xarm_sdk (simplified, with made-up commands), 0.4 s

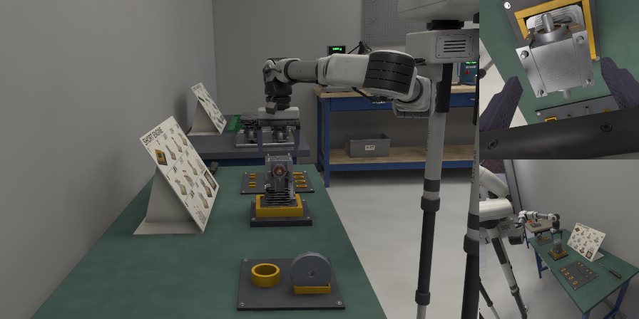R 616 16 1015, 2 -1 -100, 100 -3 2, 88. Base. Camera 666 1247 1290, 5 -97 -23, -100 -4 -4
arm.set_servo_cartesian([616.0, 15.8, 1015.0, 179.0, 0.7, 88.1])
arm.set_gripper_position(683)
base.move(0.0, 0.0, 0.0)

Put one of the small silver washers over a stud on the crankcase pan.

arm.set_servo_cartesian([623.4, -66.9, 1024.2, 179.1, -0.1, 61.0])
arm.set_gripper_position(332)
base.move(0.0, -0.1, 0.0)
